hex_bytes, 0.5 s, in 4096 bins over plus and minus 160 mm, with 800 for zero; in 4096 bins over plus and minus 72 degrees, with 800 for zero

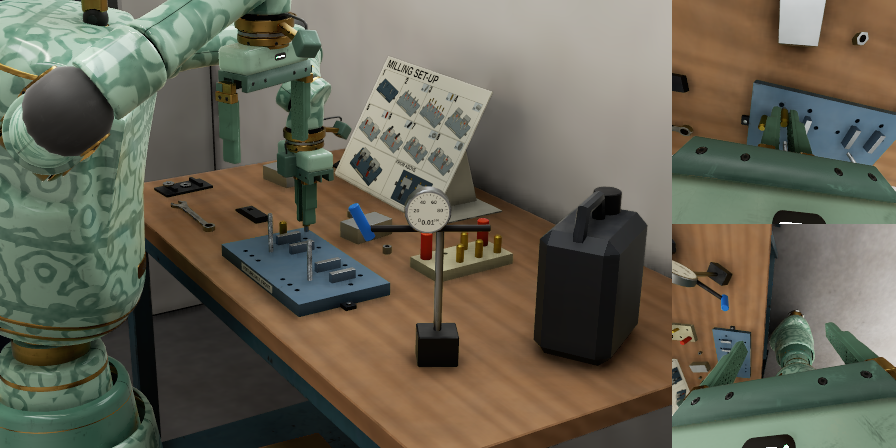R -85 383 1298, -1 100 1, -63 0 -77, 110. L -54 652 1769, 0 100 -1, 50 -1 -87, 11. Base. Camera 716, 0 35 94, 100 1 0

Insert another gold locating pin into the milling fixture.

8008008008008008000007F47E384F8097FE806FF6800800800
